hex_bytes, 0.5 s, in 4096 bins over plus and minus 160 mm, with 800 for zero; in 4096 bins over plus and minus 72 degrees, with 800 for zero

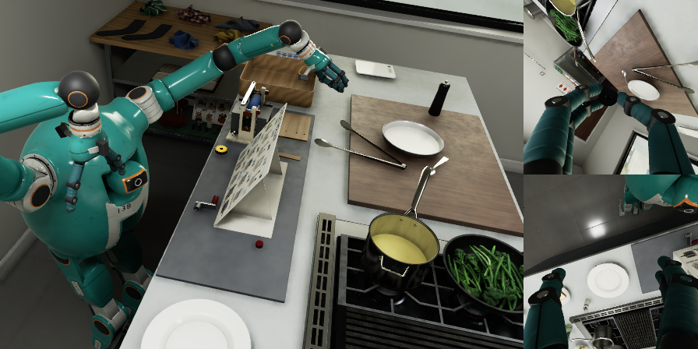R -296 673 761, 0 100 0, 43 0 90, 126, tips 0 -75 146, 12 74 147, -12 74 147. L 314 652 1302, 76 65 -6, -38 51 78, 16, tips 0 16 144, 12 -18 146, -12 -17 146. Base. Camera 1078, 6 62 78, 99 -10 0

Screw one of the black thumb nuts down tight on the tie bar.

8008008008008008000008008008008008008008008008005F3DED89A69785779BFCA800800800800800800800800800800800800
